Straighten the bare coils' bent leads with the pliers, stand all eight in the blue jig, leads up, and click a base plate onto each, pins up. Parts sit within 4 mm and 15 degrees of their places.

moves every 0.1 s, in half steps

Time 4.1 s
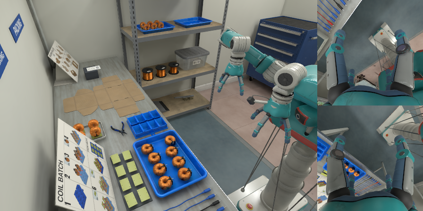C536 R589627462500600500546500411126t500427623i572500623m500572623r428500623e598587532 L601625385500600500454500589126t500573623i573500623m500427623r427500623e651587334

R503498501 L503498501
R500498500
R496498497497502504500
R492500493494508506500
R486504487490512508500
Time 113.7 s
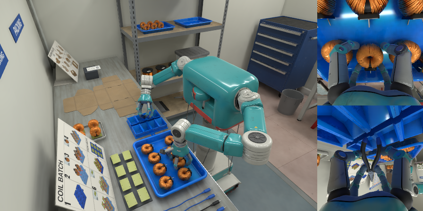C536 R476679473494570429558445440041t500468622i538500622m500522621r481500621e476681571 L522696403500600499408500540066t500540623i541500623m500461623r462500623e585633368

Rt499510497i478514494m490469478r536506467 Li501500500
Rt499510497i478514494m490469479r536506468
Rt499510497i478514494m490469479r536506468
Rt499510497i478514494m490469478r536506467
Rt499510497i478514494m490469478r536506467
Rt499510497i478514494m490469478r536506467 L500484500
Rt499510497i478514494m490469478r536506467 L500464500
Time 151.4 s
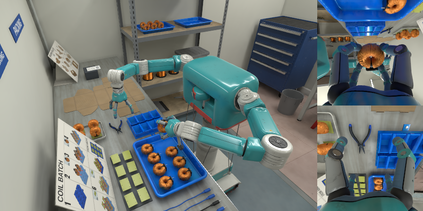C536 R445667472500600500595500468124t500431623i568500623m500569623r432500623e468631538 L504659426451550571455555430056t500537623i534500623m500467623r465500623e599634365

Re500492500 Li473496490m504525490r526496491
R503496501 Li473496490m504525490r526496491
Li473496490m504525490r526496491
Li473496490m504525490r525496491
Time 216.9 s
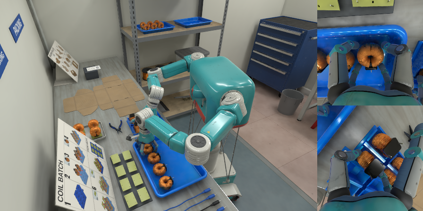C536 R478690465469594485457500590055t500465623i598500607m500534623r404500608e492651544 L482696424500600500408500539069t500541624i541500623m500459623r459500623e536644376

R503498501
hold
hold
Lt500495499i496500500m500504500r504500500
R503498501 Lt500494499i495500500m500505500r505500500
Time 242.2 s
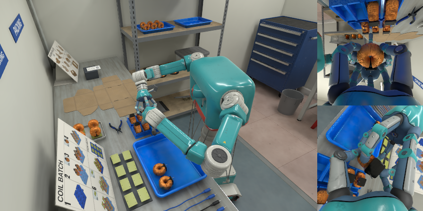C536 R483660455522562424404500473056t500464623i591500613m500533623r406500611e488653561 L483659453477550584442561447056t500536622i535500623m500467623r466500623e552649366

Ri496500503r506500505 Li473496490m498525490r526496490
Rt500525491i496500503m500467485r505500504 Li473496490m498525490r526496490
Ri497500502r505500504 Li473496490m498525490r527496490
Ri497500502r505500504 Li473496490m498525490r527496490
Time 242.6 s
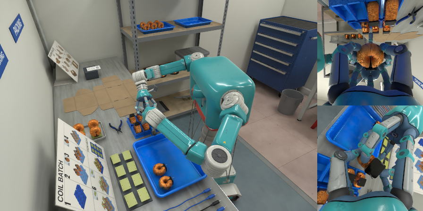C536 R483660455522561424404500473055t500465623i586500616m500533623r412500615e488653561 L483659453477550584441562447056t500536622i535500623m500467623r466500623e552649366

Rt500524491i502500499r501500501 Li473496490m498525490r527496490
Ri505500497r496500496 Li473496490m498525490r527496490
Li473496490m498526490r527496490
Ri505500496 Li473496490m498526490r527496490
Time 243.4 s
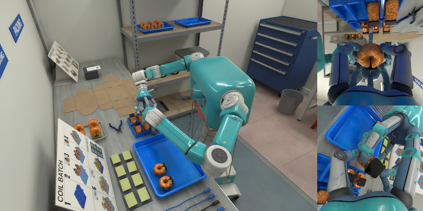C536 R483660455522561424404500473055t500465623i592500612m500533623r409500613e488653561 L483659453477550584441562447055t500536622i535500623m500467623r466500623e552649366

Li473496490m498526490r527496490
Li473496490m498526490r527496490
Li473496490m498526490r527496490
Li473496490m498526490r527496490
Li473496490m498526490r527496490
Lt500482495i474498491m498525491r526498491
Lt500491498i487498497m499512497r513498497
Lt500501500i500500501m500500501r500500501
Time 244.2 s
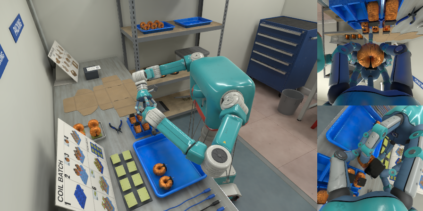C536 R483661455522562424404500473055t500465623i595500609m500533623r406500610e488653561 L483659453477550583441561447056t500537623i536500623m500467623r466500623e552649366

Lt500501500i501500500m500498500r499500500
Lt500502500i502500500m500497500r497500500
L501498502t500503499i503500499m500496499r497500499
Lt500503500
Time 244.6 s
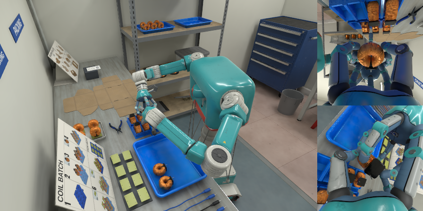C536 R483661455521562424404500473055t500465623i596500609m500533623r406500610e488653561 L483659454477550584441561447064t500541622i539500623m500464623r463500623e552649366

Lt500502500i502500500r498500500
Lt500499500i502500500m500496500r497500500
Lt500499500r497500500
hold
L507490487
L512478468
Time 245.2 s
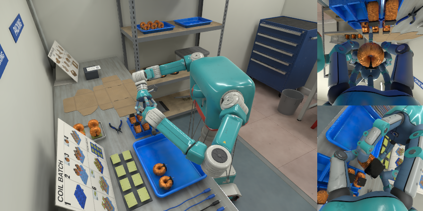C536 R483661455522562424404500473055t500465623i596500609m500533623r406500610e488653561 L483658453477550584442561447068t500541623i541500623m500460623r459500623e552649366

R502500508502504499500 L517476447493508504500
R499506523504508498500 L520484432484520509500
R500508530508520498500 L519500430476530511500
R506504524513534495500e497494527 L515514437471538514500
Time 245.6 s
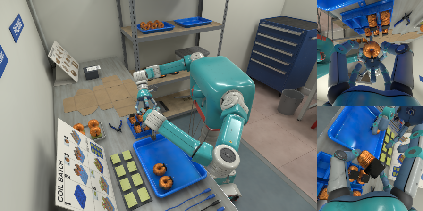C536 R483663459517564425402502480055t500465623i596500609m500533623r406500610e487653565 L487656439484557580432553449068t500541623i541500623m500460623r459500623e557645363

R513498516515542494500 L515520444469542515500
R515498515517544493500 L516524446468542516500
R514500517518546490500 L514524447468542516500
R514500517518548490500 L514524447468542516500
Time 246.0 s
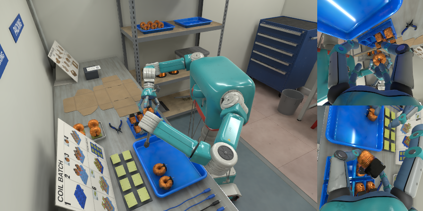C536 R485664462499571430401507508055t500465623i596500609m500533623r406500610e486649567 L489661428498572569415536461068t500541623i541500623m500460623r459500623e554643364

R513500516518548492500 L514524447468542516500
R513500516517546493500 L516524446468542516500
R515500515516546491500 L517524447468542516500
R513500516518548490500 L517524447468542517500
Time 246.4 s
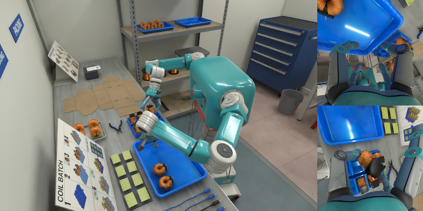C536 R487665466479581445412509547055t500465623i596500609m500533623r406500610e486643563 L493668415508588547402516486068t500541623i541500623m500460623r459500623e554641364

R515500515518548492500 L517524447467542518500
R513500516518546492500 L517524447466542517500
R513504516516544491500 L515524448468540516500
R511508512516544491500 L516524450469540515500
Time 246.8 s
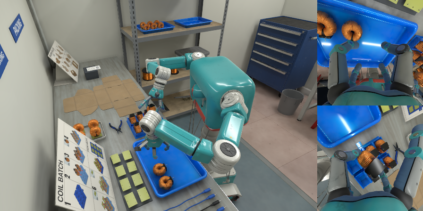C536 R489667470469589465434506575055t500465623i596500609m500533623r406500610e487637556 L496674403507597521401504514068t500541623i541500623m500460623r459500623e557639363

R509516509515538494500 L516522455473536513500
R507520505511530496500 L514516463476530511500
R504520503509524495500 L510510472482522510500
R503516501505516497500e505512481 L506506483489514506500
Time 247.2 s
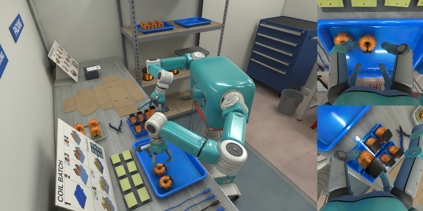C536 R489671471467592482454501589055t500465623i596500609m500533623r406500610e489637549 L498679394501600503407500536068t500541623i541500623m500460623r459500623e562638361

R503508501504508498500 L504504491495508503500
hold
hold
L503496501
hold
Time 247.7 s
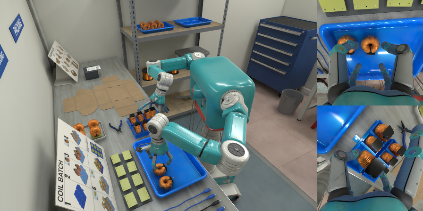C536 R490673471467593484457500590055t500465623i596500609m500533623r406500610e489638548 L498680393500600500408500539068t500541623i541500623m500460623r459500623e563638361

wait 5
R502494499
hold
hold
R503498501 L503500501
R503514501 L503514501
R503534501 L503530501498498501500
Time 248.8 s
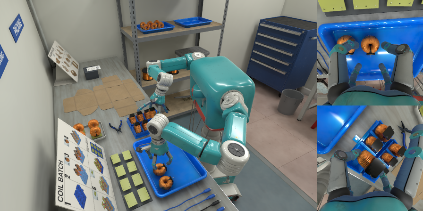C536 R489673471467593484457500590055t500465623i596500609m500533623r406500610e489639548 L498680393500600500408500539068t500541623i541500623m500460623r459500623e563638361

R502550499 L501544502
R504554498502500499500 L501550502
R504550500 L502548499
R503540501 L502538499
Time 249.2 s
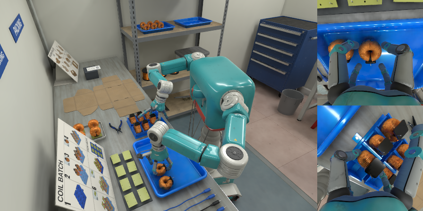C536 R490686471467593485457499590055t500465623i596500609m500533623r406500610e489645548 L498691393500600500408500539068t500541623i541500623m500460623r459500623e563643361

R501528502 L503526501500498500500
R501518502 L503514501
L502506499
hold
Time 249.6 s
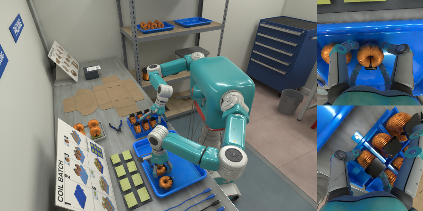C536 R490691471467593485457500590055t500465623i596500609m500533623r406500610e490648549 L498696393500600500407500538068t500541623i541500623m500460623r459500623e564644361

L501496502
R503496501
hold
hold
Lt500495500i495500500m500505500r505500500
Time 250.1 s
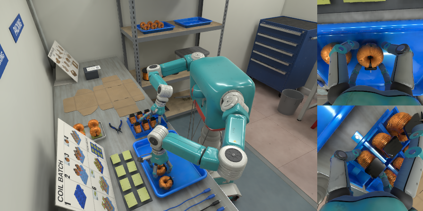C536 R490691471467593485457500590055t500465623i596500609m500533623r406500610e490648549 L498696393500600500407500538068t500541623i541500623m500460623r459500623e564644361

R502498499
R502500499 Li495500500r505500500
R503502501 Lt500500501i495500500m500504500r505500500
R503502501 Li501500500m500504500r505500500
